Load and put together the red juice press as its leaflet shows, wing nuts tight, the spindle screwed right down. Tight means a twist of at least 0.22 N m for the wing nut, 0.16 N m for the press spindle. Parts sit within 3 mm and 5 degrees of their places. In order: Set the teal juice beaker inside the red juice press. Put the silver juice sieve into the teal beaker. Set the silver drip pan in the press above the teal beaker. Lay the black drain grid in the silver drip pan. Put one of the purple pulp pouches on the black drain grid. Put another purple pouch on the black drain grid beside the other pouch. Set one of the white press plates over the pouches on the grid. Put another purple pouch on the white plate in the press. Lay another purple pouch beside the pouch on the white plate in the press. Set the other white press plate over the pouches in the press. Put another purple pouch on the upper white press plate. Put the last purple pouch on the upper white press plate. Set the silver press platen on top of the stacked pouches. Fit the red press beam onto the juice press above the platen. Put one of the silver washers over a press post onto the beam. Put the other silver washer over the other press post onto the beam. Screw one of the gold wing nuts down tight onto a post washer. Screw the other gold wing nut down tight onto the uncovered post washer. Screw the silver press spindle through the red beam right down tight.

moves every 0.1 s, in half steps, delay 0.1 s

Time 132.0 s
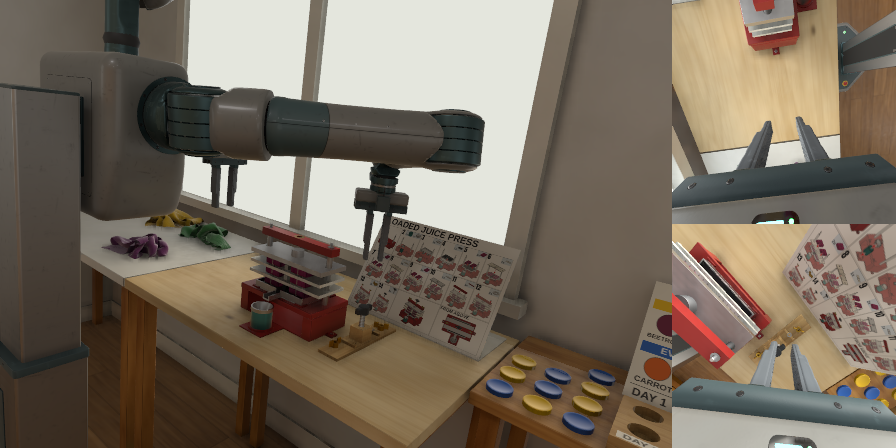C513 R535592533499600499600501496026e550508450 L423579594500600500436500423044e348506634

R520638487501586498500
R509636470502580497500
R502618463501564498500
R498596466501548498500
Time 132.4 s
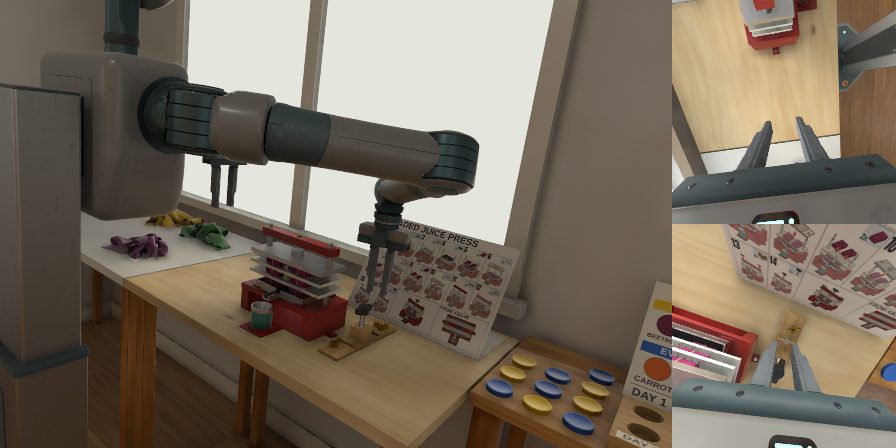C513 R540614531499600499586500450026e550517452 L423579594500600500436500423044e348506634

R497576479501530498500
R497560489
R497538498
hold
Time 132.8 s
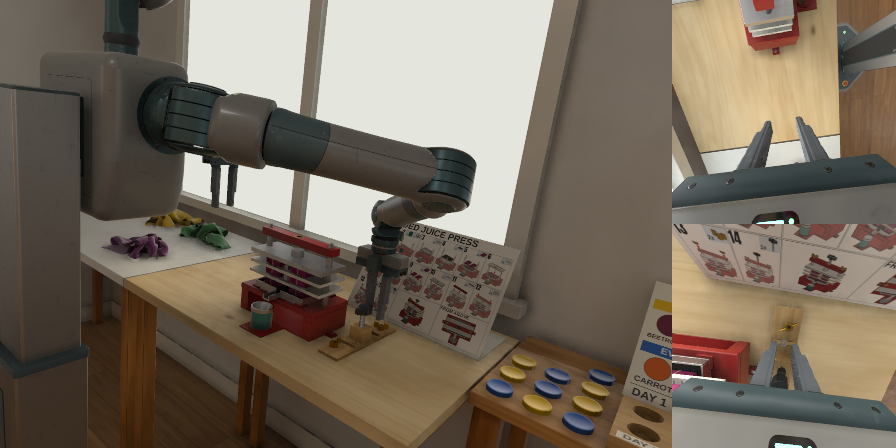C513 R540627528500600499576500435026e549525450 L423579594500600500436500423044e348506634

hold
R497500498
hold
hold
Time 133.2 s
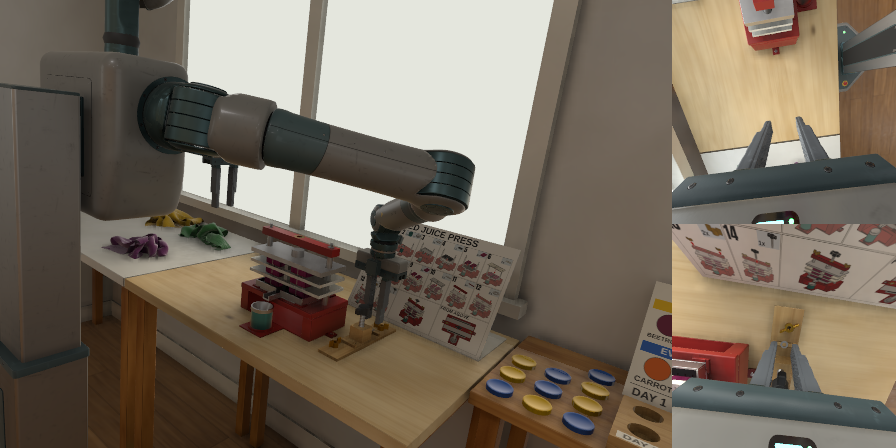C513 R539629528500600500576500435026e549526451 L423579594500600500436500423044e348506634

R499514497
R499530497
R499538497
R499532497
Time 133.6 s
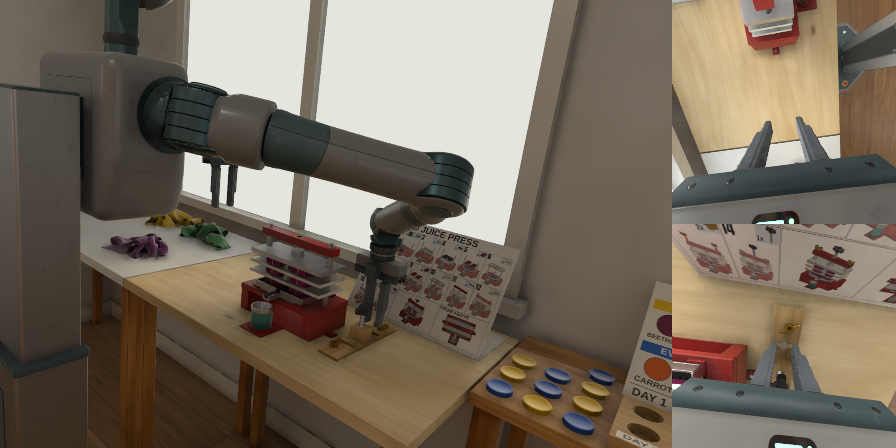C513 R539632527500600499576500435026e549527451 L423579594500600500436500423044e348506634

R498520499
Re499502509
hold
R498500499500500500474
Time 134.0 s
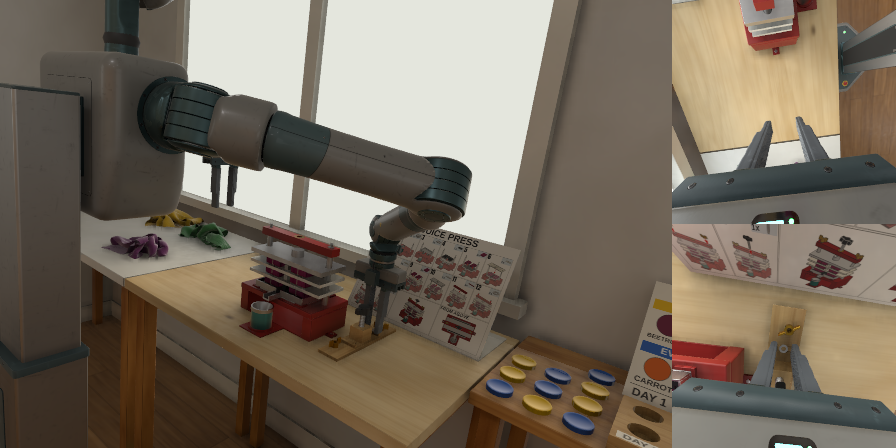C513 R539635527500600500576500435026e549529452 L423579594500600500436500423044e348506634

hold
hold
hold
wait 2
R498480499
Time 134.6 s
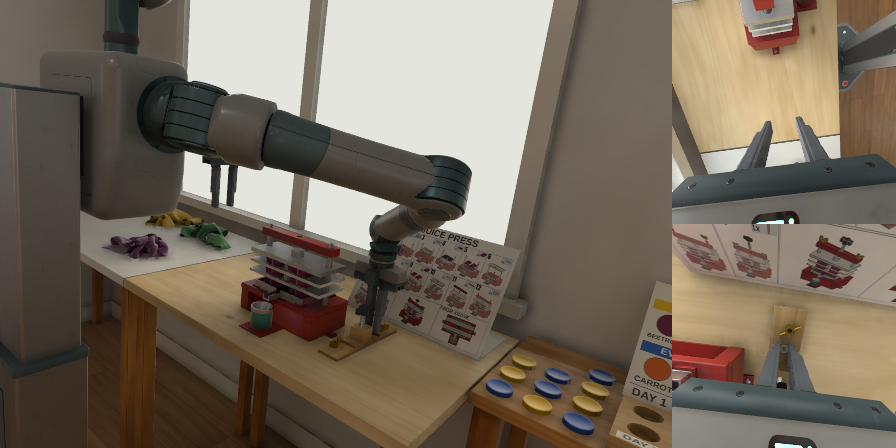C513 R539635527500600500576500435015e549529452 L423579594500600500436500423044e348506634

R497460501
R496444507
R491438515
R481424531
